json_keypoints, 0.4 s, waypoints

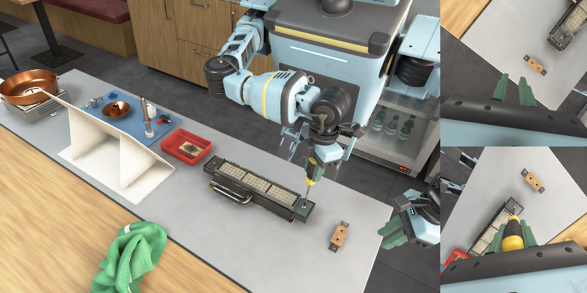R 406 130 200, -1 0 -100, 60 80 0, 29. L 460 343 150, 16 -34 -93, -90 -44 1, 24. Base. Camera 1005 264 802, -60 -44 -67, -58 82 -1
{"right": {"points": [407.2, 129.9, 319.8, 391.8, 110.3, 199.9, 421.1, 149.4, 199.7]}, "left": {"points": [441.0, 383.5, 261.8, 440.3, 333.2, 150.7, 479.4, 352.5, 150.3]}, "base": [0.0, 0.0, 0.000]}

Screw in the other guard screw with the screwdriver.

{"right": {"points": [405.6, 132.4, 321.2, 407.4, 122.1, 201.3, 402.0, 141.7, 201.2]}, "left": {"points": [440.6, 383.5, 262.1, 439.9, 333.2, 151.0, 479.1, 352.6, 150.6]}}
